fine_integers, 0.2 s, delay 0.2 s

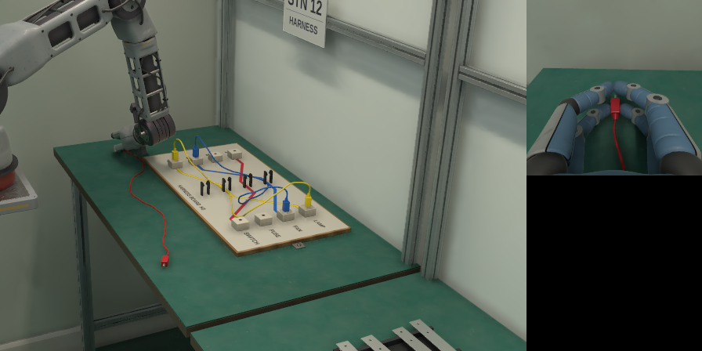R 716 419 27, -6 89 -45, 100 6 -1, 0, tips 18 -7 146, 18 6 146, -18 15 146, -18 -12 146. Base. Camera 54 -1577 817, 45 80 -39, 88 -48 4
71573,41918,2746,-14898,-15809,-9082,0,1808,-676,14588,1842,644,14603,-1842,1458,14600,-1842,-1211,14640,0,0,0

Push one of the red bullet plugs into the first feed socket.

71575,41916,3148,-14899,-15810,-9082,0,1907,-678,14589,1842,640,14505,-1842,1037,14442,-1842,-897,14540,0,-3,0
